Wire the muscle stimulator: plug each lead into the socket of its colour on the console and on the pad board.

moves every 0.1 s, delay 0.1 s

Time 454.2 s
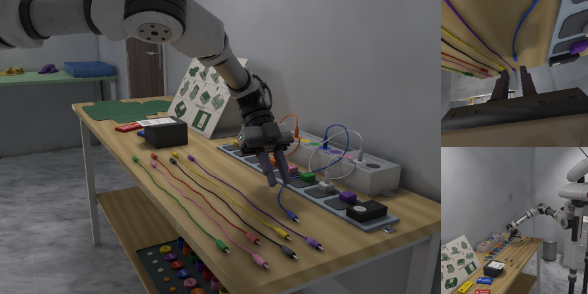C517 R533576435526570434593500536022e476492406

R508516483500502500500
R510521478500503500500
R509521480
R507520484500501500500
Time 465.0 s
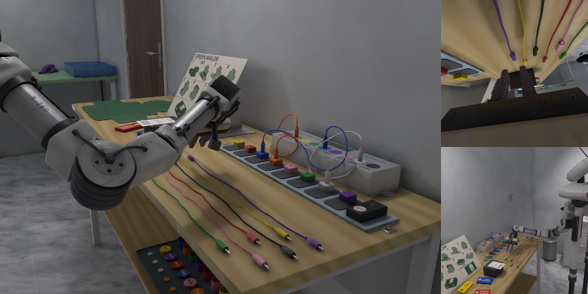C517 R484578505469571563410500456022e453557395

hold
R497508507500499500500e502499503
R493517515500498500500
R491524519500498500500
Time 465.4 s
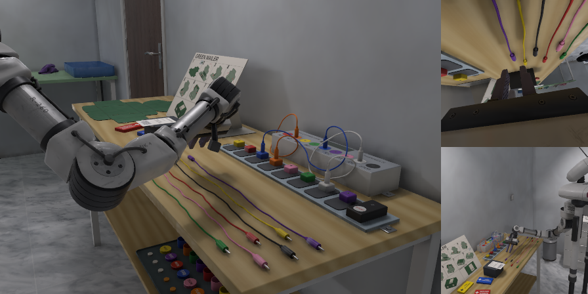C517 R483580507468571563411500455022e453557397

R492524518500498500500
R494521513
R495516509
R498509505
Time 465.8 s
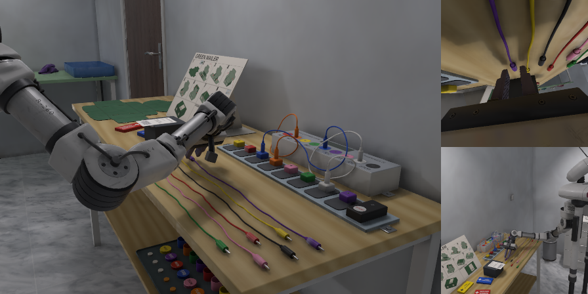C517 R481589513467571562412500453022e452560401

hold
hold
R500501500499500499478
hold
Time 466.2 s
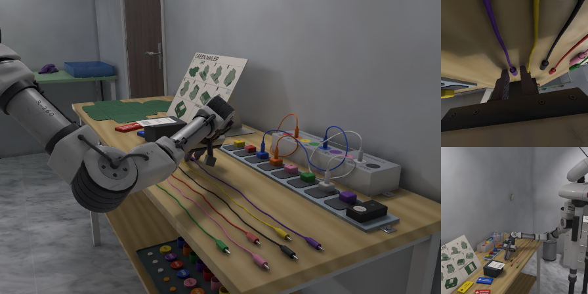C517 R480591514467571562412500453022e452561402

R500501501500500500500
hold
hold
hold
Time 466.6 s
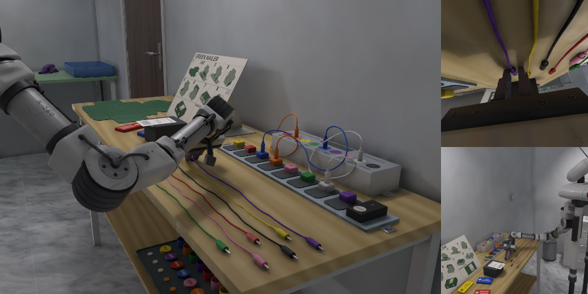C517 R480591514467571562412500453011e452561402

hold
hold
R501493500500499498500
R502477500499498497500
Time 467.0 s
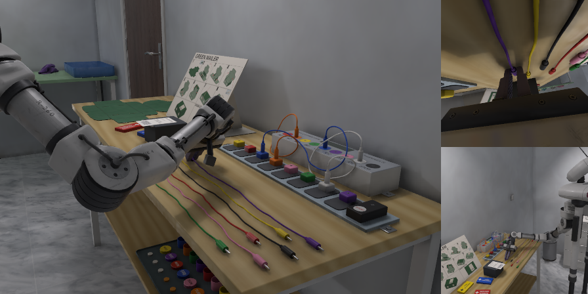C517 R480590514467571562412500453011e452560402

R506463499498495493500e520476499
R510459497496491489500e526467501
R516460496495489485500e527463504
R521462495495488484500e525463506
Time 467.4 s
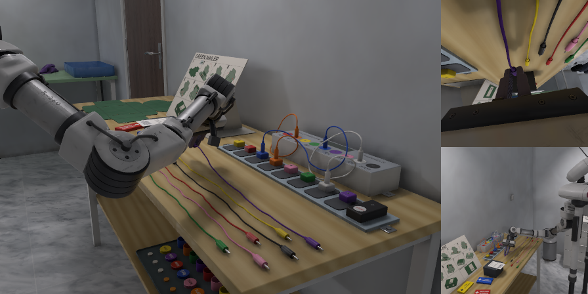C517 R483576514471577556417509444011e462548402

R526466494496488484500e522463506
R529469493496488485500e519464506
R532473492495489484500e516466506
R534476491495489484500e513469505
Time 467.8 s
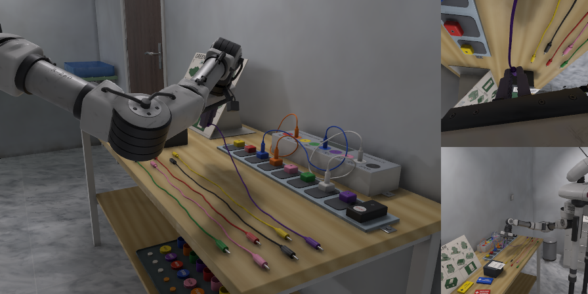C517 R493563511479585547430521432011e468537404

R536479491495488484500e511470505
R536481490495488484500e509472504
R537483490495489484500e508473504
R537485490496489484500
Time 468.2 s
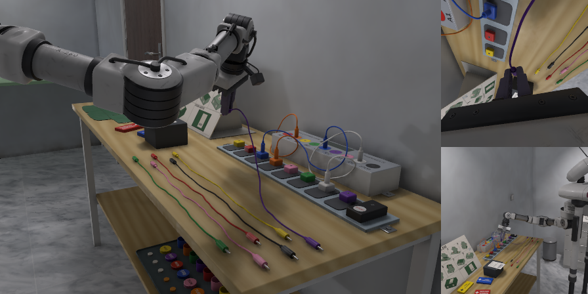C517 R509553507494593537451530418011e474521407

R537488490496488484500
R538489489495488484500
R538491490495489484500
R537492490495489484500e502483499
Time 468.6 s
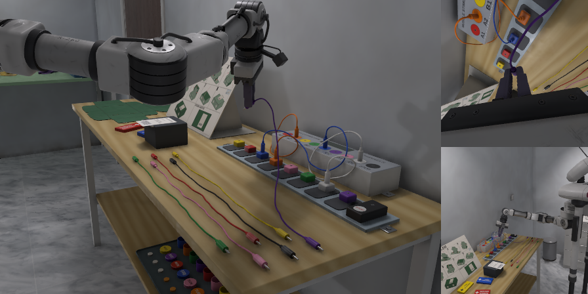C517 R523548503507595532470533410011e475516408

R537494490496488484500
R537494489496488483500
R537497489496489484500
R537499490495489484500
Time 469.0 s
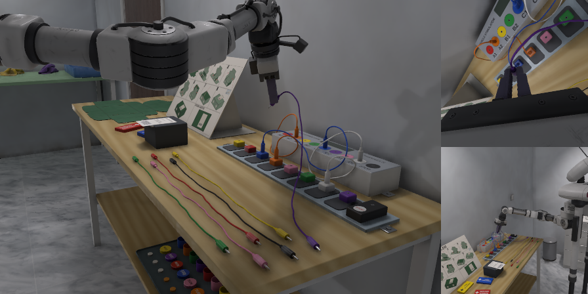C517 R538545498524593528494530405011e476510408

R537501490495489484500e500496498
R536502490496488484500e499498495
R536504489496488484500e499501495
R535508488496489484500e499505495
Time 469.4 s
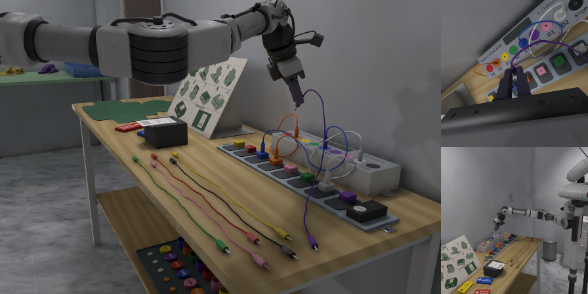C517 R554545494540588527516522404011e476509407

R534512490495489483500e498508495
R532516490496488483500e499510495
R528523492496488484500e497514494
R524531493496489485500e496522496
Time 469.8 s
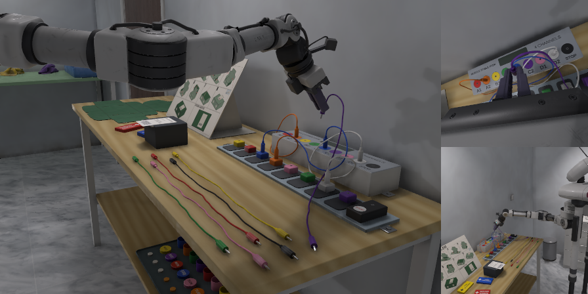C517 R568550489555578529536509407011e475512405

R517535496497492489500e496522499
R509535498e496518501
R503526499500499498500
R500513500
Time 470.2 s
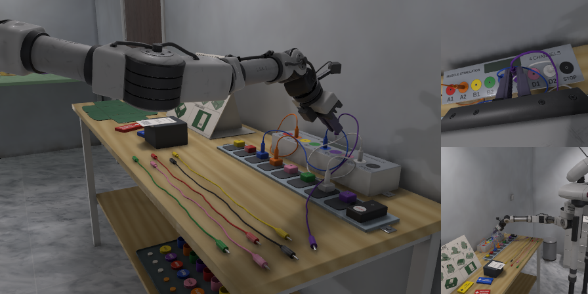C517 R576563487563571533547499412011e474520404

hold
R500499500
hold
hold
R500504500
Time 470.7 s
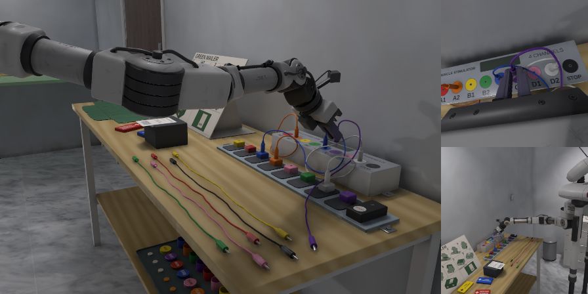C517 R576566487563570533547499412011e473522405

R500509500
R500511500
R500510500
R500512500
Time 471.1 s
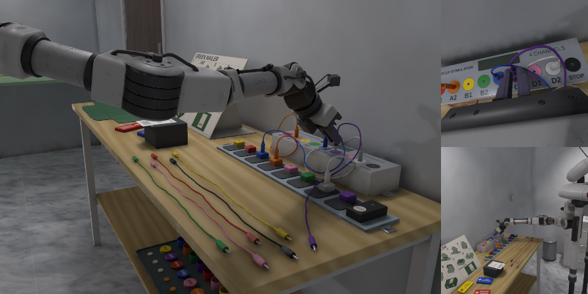C517 R576569487563570533547498412011e473523405

R500514500499500501500
R500517500
R500518500498500503500
R500518500
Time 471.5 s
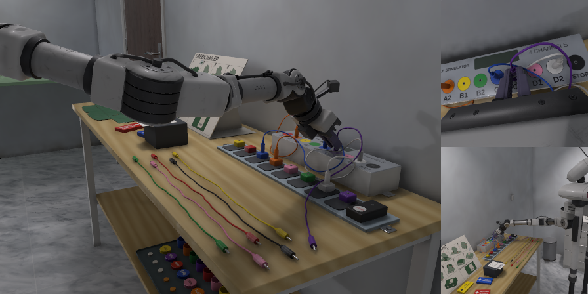C517 R576572487563570533548498412011e473525406

R500514500
R500506500500501501500
R500499500
R500497500500500500500e501495498
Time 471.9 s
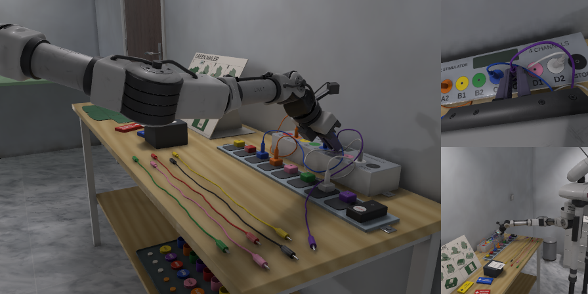C517 R576573487563570532547498412011e473526406

R500497500500500500500
hold
hold
R500497500500500499512
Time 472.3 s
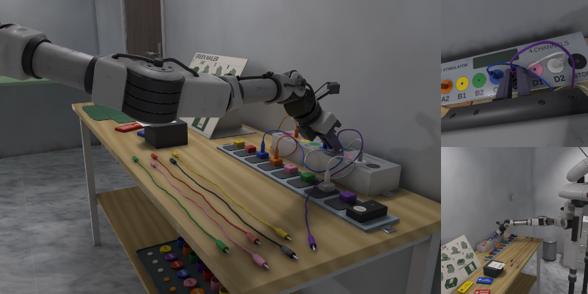C517 R576573487563571532547498412011e473525406

hold
hold
hold
hold
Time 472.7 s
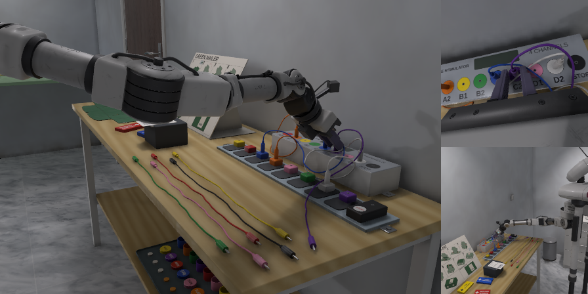C517 R576572487563570532547498412023e473524406

hold
R497493498500500501500
R492479495499499501500
R489469491496497503500
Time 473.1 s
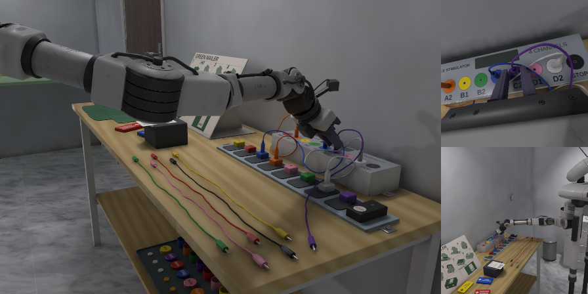C517 R574569486563571532548498412023e473523404

R488469488490494506500
R488473483486492509500
R486479479485492510500
R486484474485492510500e503473497
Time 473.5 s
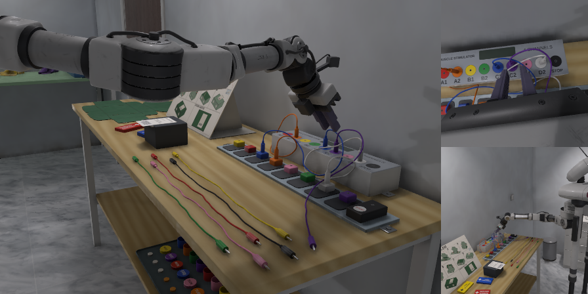C517 R569557479552582525557489418023e474512401

R486489472485491510500e502475497
R487493470484491510500
R487497470485492510500
R488499469485492510500
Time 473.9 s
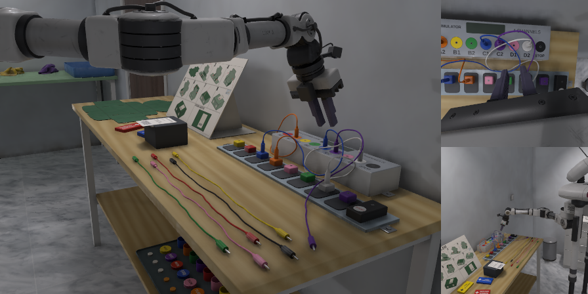C517 R564554469539591513567482428023e475505400

R488501468485492510500
R488503469485491509500
R489505469484491509500
R489506468484492510500e500491503
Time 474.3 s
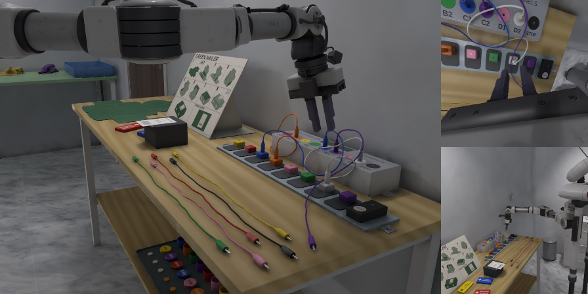C517 R559554456525597497578478441023e475501399

R489507469485492510500
R489508469485492509500
R489510470485492510500
R490510470485492510500
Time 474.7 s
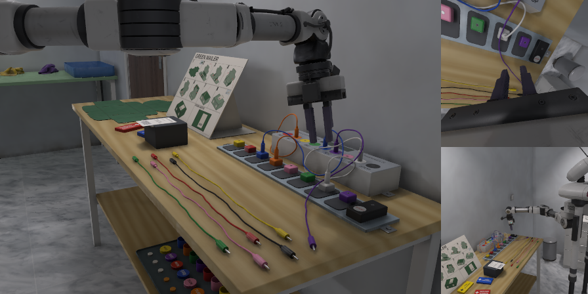C517 R554557443513597478587478456023e475498400

R490511470485491509500
R489512470485491509500e501498502
R489513471485492510500
R490514472485492510500
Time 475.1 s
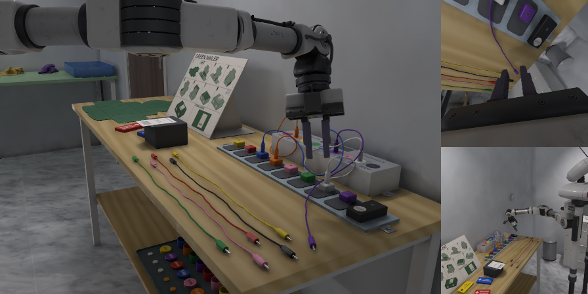C517 R549562430503591458594484471023e475498401

R491516472485492509500
R491518472485491509500
R490519474485491510500
R491521477486493509500
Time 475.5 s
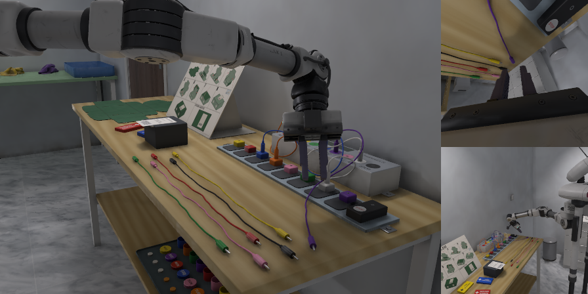C517 R545570417497578438599494488023e475502402

R492522480489494507500
R494517486493496504500
R497508493
hold
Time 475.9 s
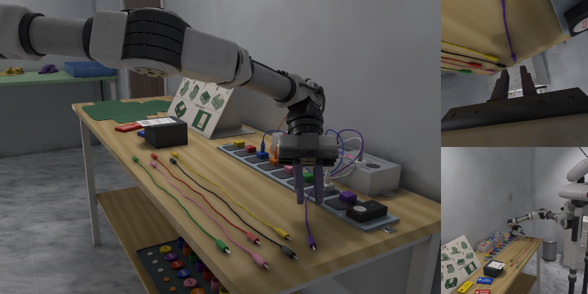C517 R542577411496570429600500494023e475506402

hold
hold
R500509491e499502496
R499518482e498506492
R498524477500501500500e497511490
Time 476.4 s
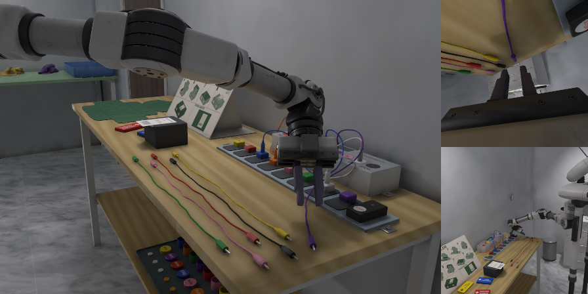C517 R542579409496570429600500494023e475507401

R498524478e497511491
R498521482
R499515488
R499509494
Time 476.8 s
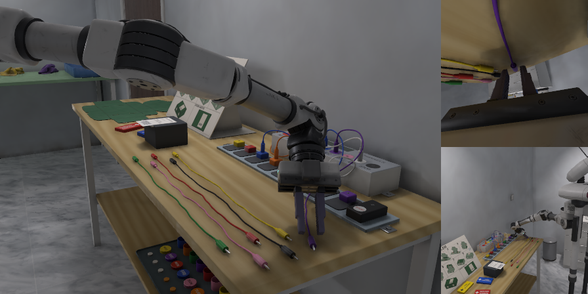C517 R541587401495570429600500493023e474510398

hold
hold
R500501500500500500478
hold
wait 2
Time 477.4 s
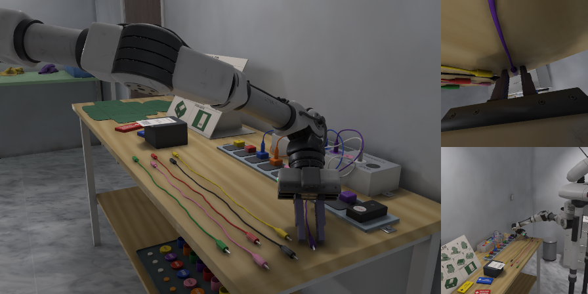C517 R541589400495570429600500493023e473511398

hold
hold
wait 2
R500493500501501500500
R501478501503502498500
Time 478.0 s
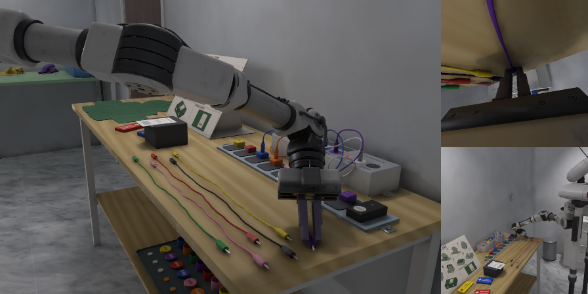C517 R541589400495570429600499493010e474511398

R503467502507504495500
R503465503512507493500
R505468505515508491500e493478477
R507470508515509490500
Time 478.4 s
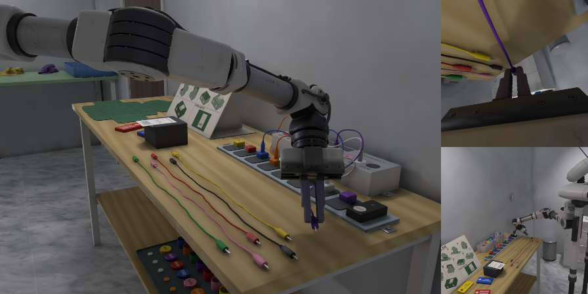C517 R542578400496577436599494487010e472505391

R509472511515509490500
R510475514516509491500
R512477515516508490500
R512480517515508490500
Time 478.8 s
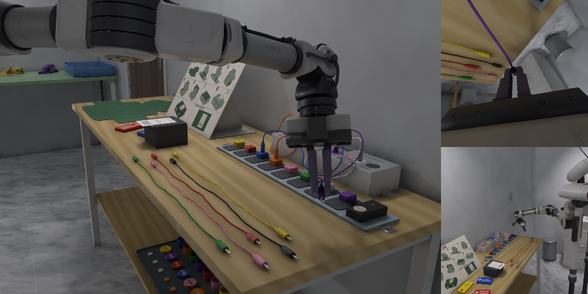C517 R546566405501589455595485472010e469499384

R513483518515509490500
R514485520516509491500
R514487520516509490500e497501493
R514489520515508490500e495501492
